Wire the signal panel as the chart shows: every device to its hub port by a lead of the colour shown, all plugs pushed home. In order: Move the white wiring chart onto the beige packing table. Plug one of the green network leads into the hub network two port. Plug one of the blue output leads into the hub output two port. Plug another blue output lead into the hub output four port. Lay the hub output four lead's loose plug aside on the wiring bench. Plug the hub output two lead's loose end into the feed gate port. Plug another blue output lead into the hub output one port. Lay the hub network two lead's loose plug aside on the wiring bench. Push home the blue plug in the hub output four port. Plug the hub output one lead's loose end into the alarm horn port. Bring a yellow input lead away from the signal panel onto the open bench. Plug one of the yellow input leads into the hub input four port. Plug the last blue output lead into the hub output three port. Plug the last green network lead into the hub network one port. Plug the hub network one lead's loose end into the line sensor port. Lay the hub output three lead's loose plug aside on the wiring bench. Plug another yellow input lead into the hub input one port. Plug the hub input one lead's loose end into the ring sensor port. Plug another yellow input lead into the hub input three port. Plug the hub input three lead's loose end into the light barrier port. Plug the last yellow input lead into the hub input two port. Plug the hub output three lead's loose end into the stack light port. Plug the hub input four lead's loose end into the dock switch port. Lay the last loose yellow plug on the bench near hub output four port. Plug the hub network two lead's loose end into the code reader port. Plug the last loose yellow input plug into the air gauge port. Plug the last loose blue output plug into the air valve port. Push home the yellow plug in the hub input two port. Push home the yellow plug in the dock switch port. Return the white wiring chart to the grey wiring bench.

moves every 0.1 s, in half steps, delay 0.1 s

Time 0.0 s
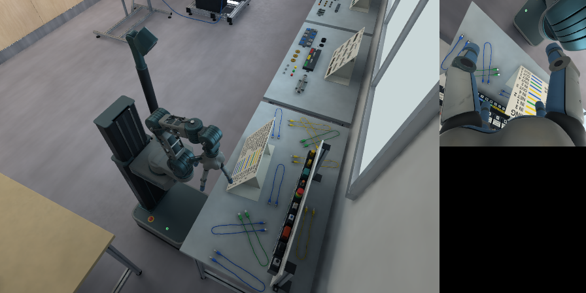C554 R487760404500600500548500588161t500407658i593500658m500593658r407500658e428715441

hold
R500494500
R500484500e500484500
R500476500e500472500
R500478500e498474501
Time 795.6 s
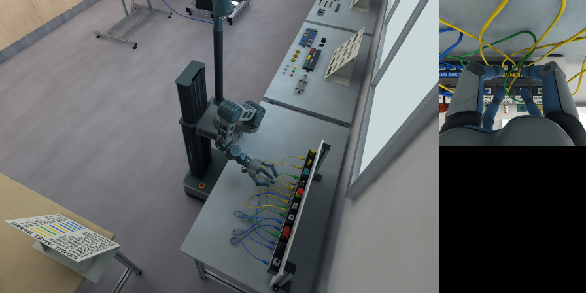C554 R564821430582542461558436551052t500464658i535500657m500535657r465500657e506733475

R433478527
R438468527
R446454525
R455444520
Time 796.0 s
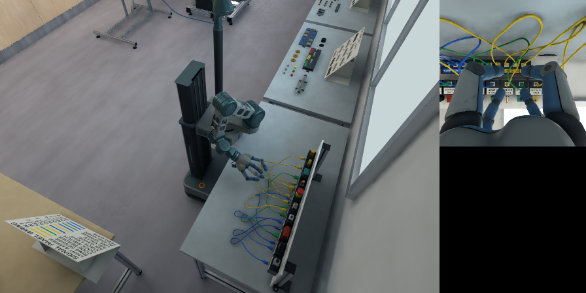C554 R550816436582542461558436551054t500464658i536500657m500536657r464500657e500729484

R469436514
R482436509
R492460503
R498486499
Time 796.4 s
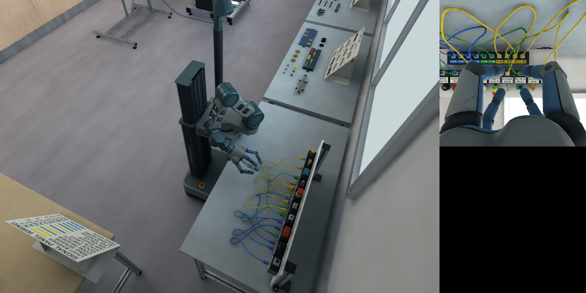C554 R542803440581543461558436551054t500464658i536500657m500536657r464500657e504721492

hold
hold
R512484484501498503500t500506500i494500500m500494500r505500500
R529470468t500504500i497500500m500497500r503500500
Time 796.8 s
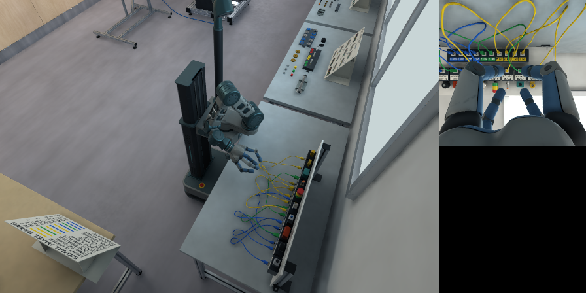C554 R542801440582542461557436551054t500464658i536500657m500536657r464500657e505720492

R549468455503500504500t500506498i491500497m500491497r509500497
R564472447501502503500t500505500i496500500m500496500r504500500
R574484445i496500501m500496501r503500501
R580498446t500503501r501500502
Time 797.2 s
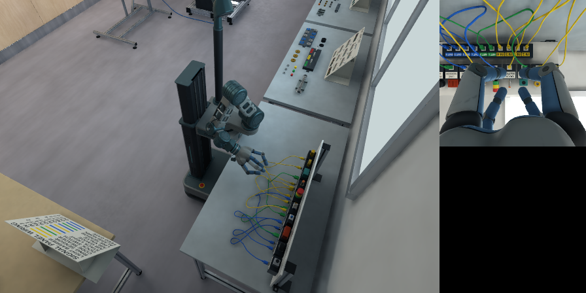C554 R552795431581545463559437551040t500470657i529500656m500529656r470500656e513716489

R583508449t500503500i496500501m500496501r503500501
R583514454t500501500i498500500m500498500
R577518460t500509497i487500495m500487495r513500495
R571520464t500501500i498500499m500498499r502500499
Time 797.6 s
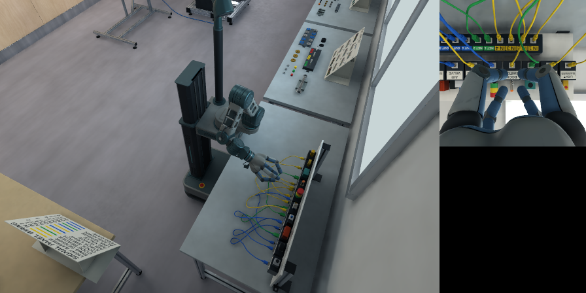C554 R569796420581545463559437551034t500474657i527500658m500527658r472500658e521718482

R558518473t500506498i490500496m500490496r510500496
R545516480t500497501i504500502m500504502r496500502
R529518487t500497501i504500502m500504502r497500502
R518522491
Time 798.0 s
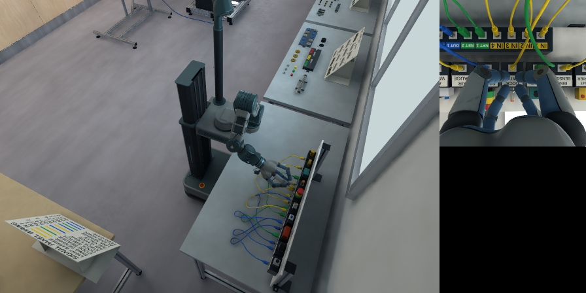C554 R582800413581545463559437551022t500479656i519500655m500519655r480500655e526720477

R509518495
R505512498
R502506501
hold
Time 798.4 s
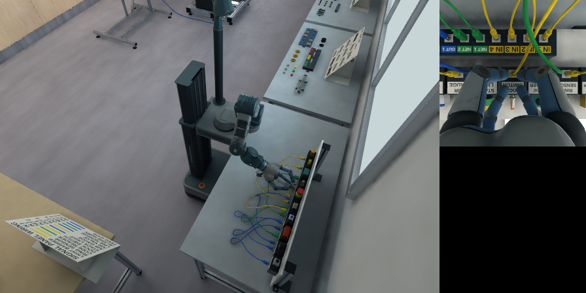C554 R584804412581545462559437551031t500475657i524500657m500524657r476500657e527723474

hold
hold
R506502496
R512504495
R514504494
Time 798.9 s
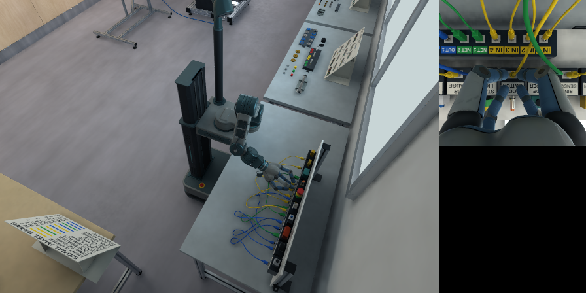C554 R585804412581545462559437551031t500475657i524500657m500524657r476500657e528723474

R512502495
R508500497
hold
R501500498
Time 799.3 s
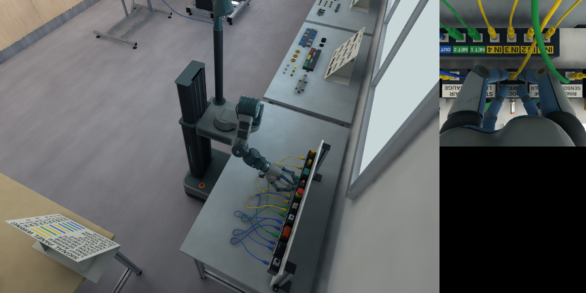C554 R587805411581545462559437551030t500475657i524500657m500524657r476500657e529723473

R501500498t500505500i495500500m500496500r504500500
hold
Rt500505500i495500500m500496500r504500500
Rt500499500i501500500m500495500r504500500
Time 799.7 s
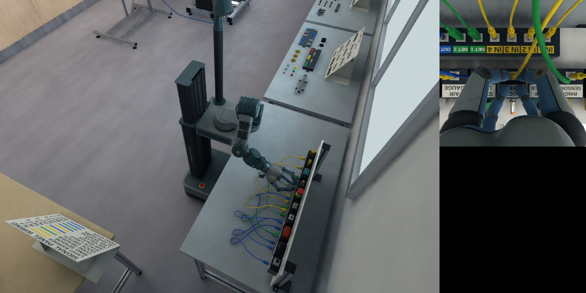C554 R587805411581545462559437551024t500479658i522500658m500521657r479500657e529723473

Rt500506498i491500496m500492497r508500497
Rt500518491i473500485m500476486r524500486
Rt500528483i459500471m500464473r536500473
Rt500529480i458500467m500467472r533500472
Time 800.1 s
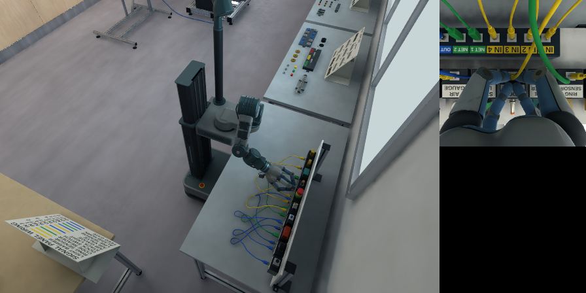C554 R587805410581545462559437550009t500481657i519500657m500509652r490500652e529723473

Rt500527482i459500468m500471476r529500476
Rm500471476r529500476
hold
R497500501
R497502501
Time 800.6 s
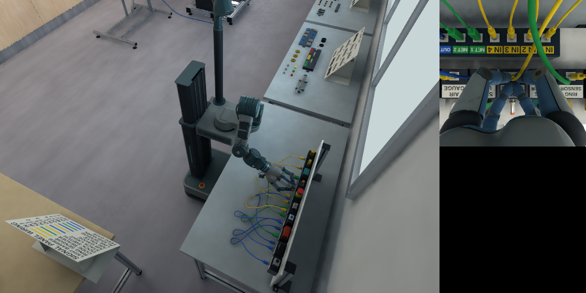C554 R587805410581545462559437551007t500483656i518500656m500508652r491500651e529723473

hold
hold
R498500499
R501500498
R506498496
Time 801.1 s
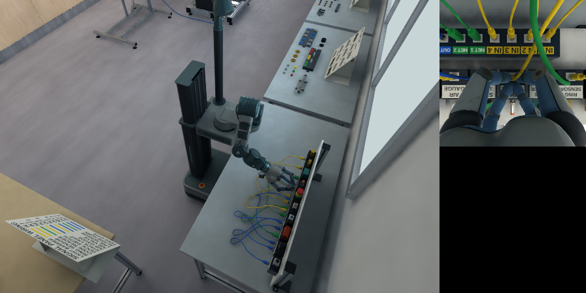C554 R587805411581545462559437551007t500483656i518500656m500508652r491500651e529724473

R512498495
R516498494
R521498493
R524498492
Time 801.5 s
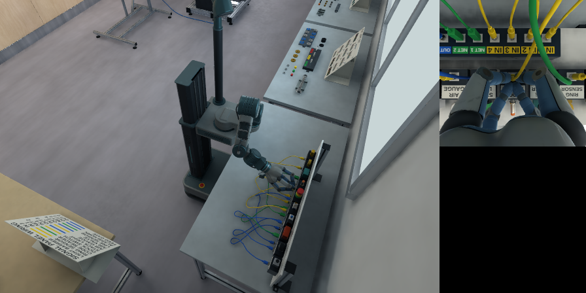C554 R588805410580546462559437550006t500483655i518500656m500508652r491500651e529724473

R527498491
R527498491
hold
hold
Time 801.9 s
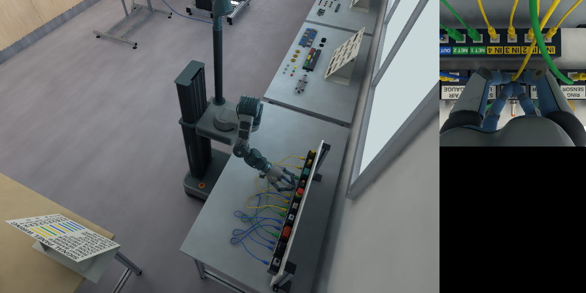C554 R588805410580547462560437549006t500483655i519500656m500508652r491500651e530723473

R516498494497498496500t500514492i476500486m500484489r516500489
R508500497t500500501i499500500m500501500r499500500
R503500499t500498500i502500500m500502500r498500500
R500500500t500496500i504500500m500504500r496500500
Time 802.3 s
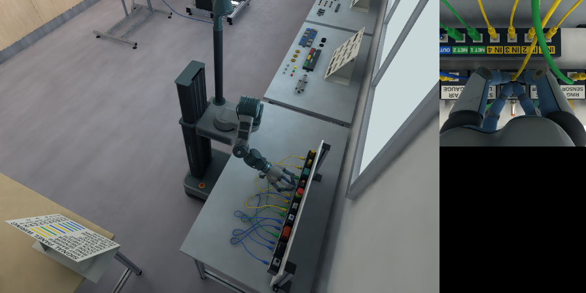C554 R588805410581546462559437550010t500482656i521500657m500510652r489500652e530724472

R500502500i502500499
R499502502
R496500503
R495500502
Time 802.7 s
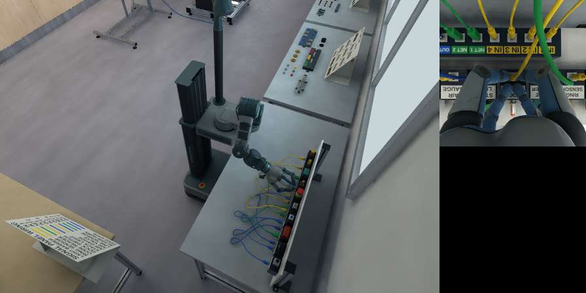C554 R588805410581545462559437551016t500478655i523500657m500513652r486500652e529724472

R489498504
R485498508t500501500
R479494512
R473488514t500499501i501500501m500506503r494500503
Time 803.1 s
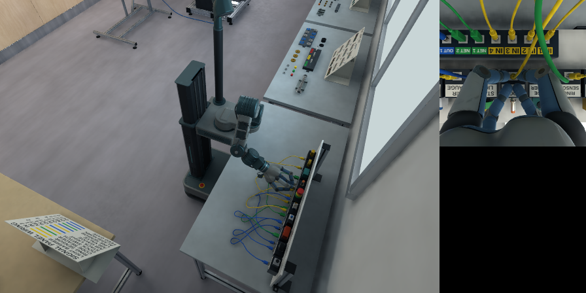C554 R585805411581545462559437551016t500479655i523500656m500513652r486500652e528724473

R459482520t500497502i502500501m500509504r491500504
R445474526t500496502m500510504r491500504
R431456531m500508503r493500503
R426438533r495500502
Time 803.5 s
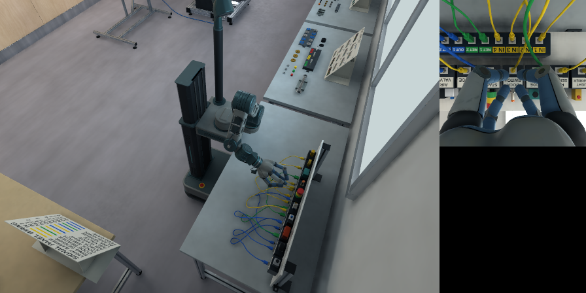C554 R575800416581545462559437551027t500476657i525500657m500522656r478500656e524720477

R431424533t500499500i501500500m500503501
R439416528
R451418523
R463430516
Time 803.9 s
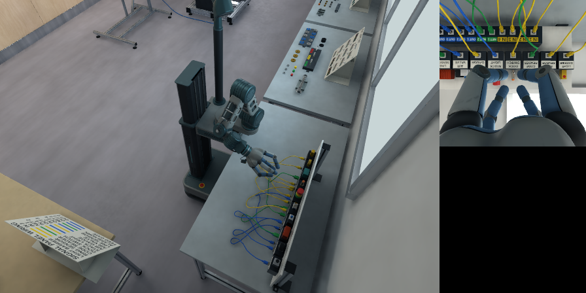C554 R561784423580545461559437550032t500474657i526500657m500525657r475500657e522713489

R480458508
hold
hold
hold
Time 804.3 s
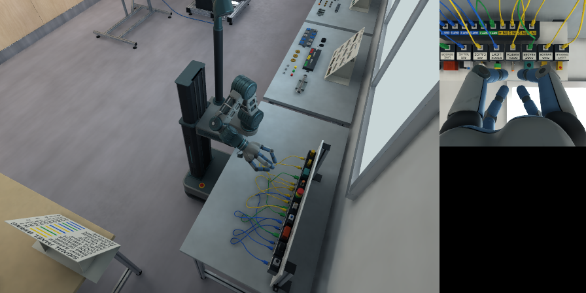C554 R557776424581545462559437551032t500474657i526500657m500525657r475500657e523711493

R501488503501500503500
R503478504501502503500
R505476504501502503500
R506474501501502503500e520488510
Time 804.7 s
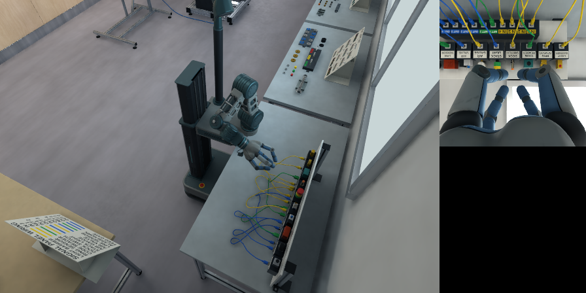C554 R558773425580546462560438550032t500474657i526500657m500525657r475500657e525710494

R505474503503502504500e523486511
R506474510507506512500
R513470520512512521500
R521468521513516524500
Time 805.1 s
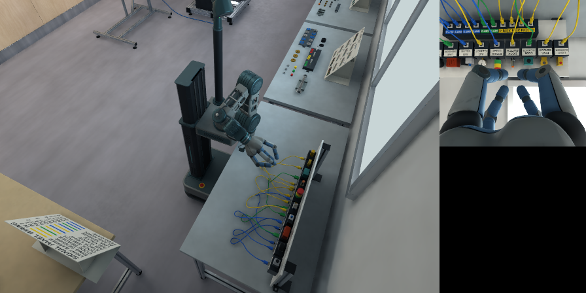C554 R559768426575554461566440545032t500474657i526500657m500525657r475500657e531708499

R518472518515516525500
R516476517516516526500
R518476518516516526500e521514557
R519478520517516524500
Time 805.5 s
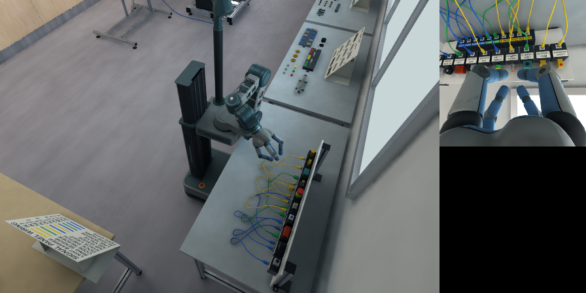C554 R563763430558571460581450529032t500474657i526500657m500525657r475500657e543709513

R515480519519516525500
R518480522520516523500
R520482523520516523500
R519482525521516521500
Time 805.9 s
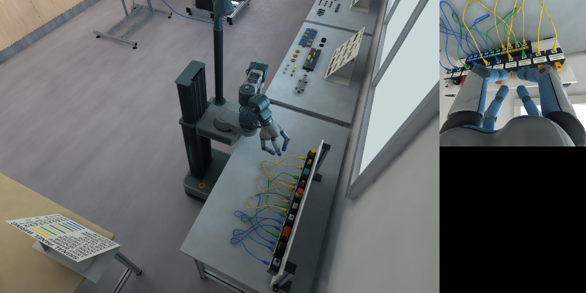C554 R566759435539585465592462512032t500474657i526500657m500525657r475500657e542710521

R521480530519516520500
R519476547514514516500
R518474560511508510500
R506480552506504505500
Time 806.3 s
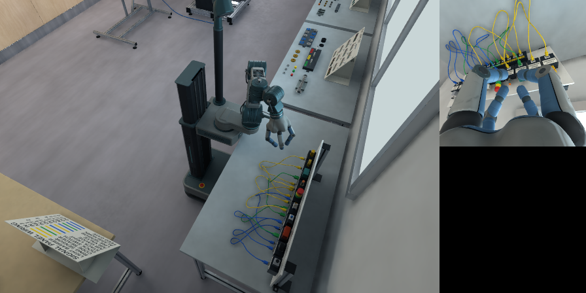C554 R570754444524593473597474498032t500474657i526500657m500525657r475500657e541709522

R494490535
R490496526
R489498523e512498503
R491498522e523494511
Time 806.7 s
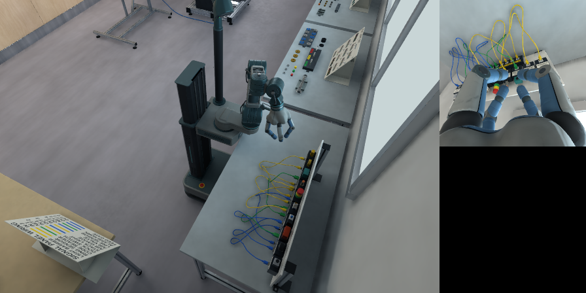C554 R569751452522594474597476496032t500474657i526500657m500525657r475500657e541710524

R491498522e522492515
R493500514
hold
hold
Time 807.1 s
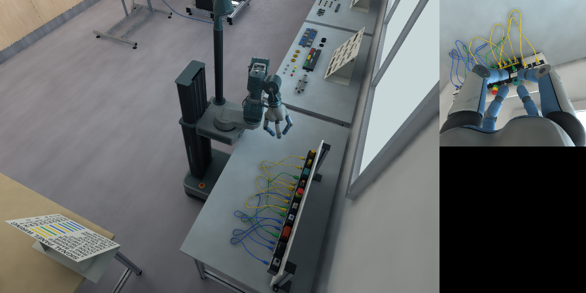C554 R567751455523594474597476497032t500474657i526500657m500525657r475500657e545709527

hold
B500500501
B499500506
B499500515
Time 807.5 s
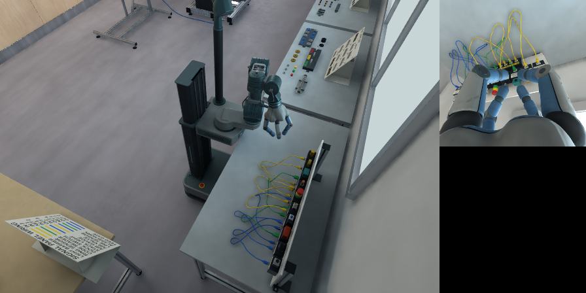C554 R567751455523594475597476497032t500474657i526500657m500525657r475500657e544709527

B498500524
B497500532
B497500539
R501498503 B496500547
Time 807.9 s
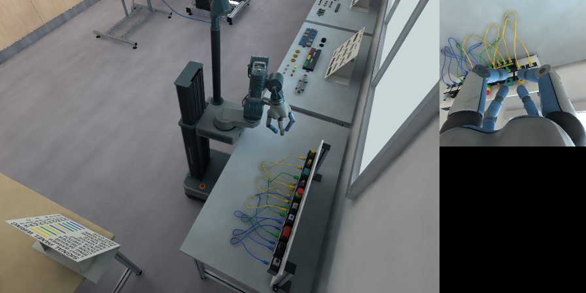C554 R572751462525594477597476504032t500474657i526500657m500525657r475500657e544709531

B495500554
B495500560
B495500565
R501502498500498500500 B494500569
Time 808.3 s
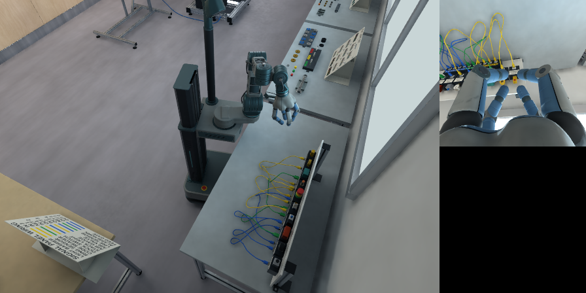C554 R581751478528594481595476521032t500474657i526500657m500525657r475500657e542709540

R500500500 B493499573
B493499577
B494499579
B494499580
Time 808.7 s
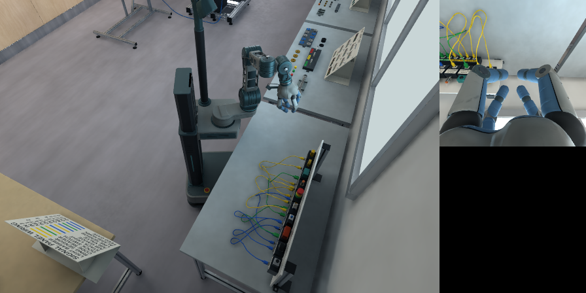C554 R589751502532594488587476543032t500474657i526500657m500525657r475500657e537709553

R500500500 B493499581
B493499581
B493499580
B493499577
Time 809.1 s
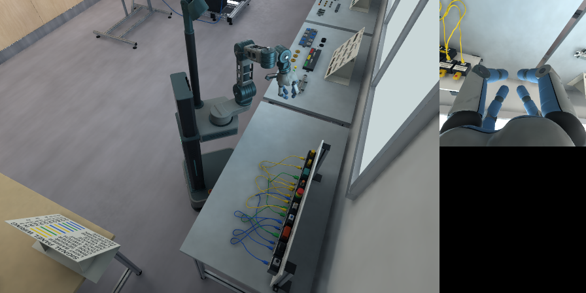C554 R591751529534594497574476563032t500474657i526500657m500525657r475500657e528709565

B494499574
B494499570
B494499565
B495499559
